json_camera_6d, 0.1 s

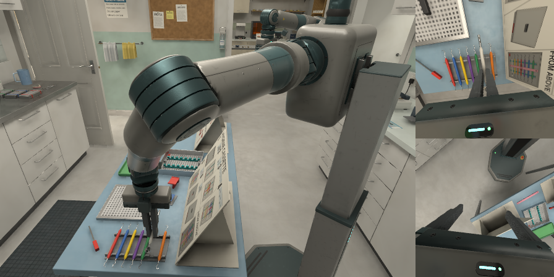R 293 -351 1283, -1 89 46, -67 34 -66, 128. L -173 291 758, -1 89 46, 100 3 -3, 8. Base. Camera 682, 1 -89 -46
{"right": {"position": [0.293, -0.351, 1.283], "rotation": [0.742, 0.314, -0.592, -0.670, 0.336, -0.662], "gripper": 0.128}, "left": {"position": [-0.173, 0.291, 0.758], "rotation": [0.038, -0.462, 0.886, 0.999, 0.026, -0.029], "gripper": 0.008}, "base": [0.000, 0.000, 0.000]}

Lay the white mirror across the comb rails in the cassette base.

{"right": {"position": [0.293, -0.351, 1.284], "rotation": [0.742, 0.313, -0.593, -0.670, 0.334, -0.662], "gripper": 0.128}, "left": {"position": [-0.177, 0.239, 0.800], "rotation": [0.047, -0.462, 0.886, 0.999, 0.029, -0.038], "gripper": 0.000}, "base": [0.000, 0.000, 0.000]}
